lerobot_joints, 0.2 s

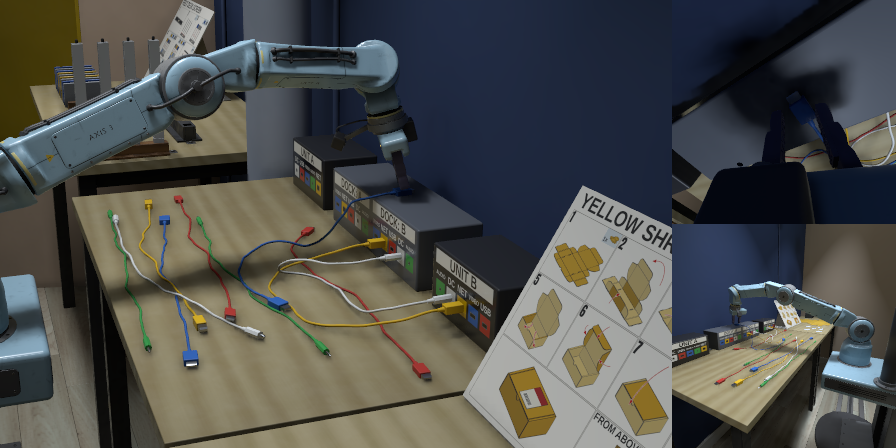R joints -12 63 -14 34 -18 83 -1, 804 86 133, 25 -8 -97, -30 -96 0, 32. Torso joints 407. Base. Camera 127 -1444 608, 32 89 -32, 94 -34 0
{"j1.pos": -12.0, "j2.pos": 62.6, "j3.pos": -14.0, "j4.pos": 33.9, "j5.pos": -17.6, "j6.pos": 83.5, "j7.pos": -1.3, "grip.pos": 44, "t1.pos": 407.4, "forward.pos": 0.0, "left.pos": 0.0, "turn_left.pos": 0.0}

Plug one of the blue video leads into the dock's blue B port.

{"j1.pos": -10.8, "j2.pos": 59.8, "j3.pos": -10.8, "j4.pos": 39.3, "j5.pos": -16.6, "j6.pos": 78.9, "j7.pos": -9.2, "grip.pos": 40, "t1.pos": 407.4, "forward.pos": 0.0, "left.pos": 0.0, "turn_left.pos": 0.0}
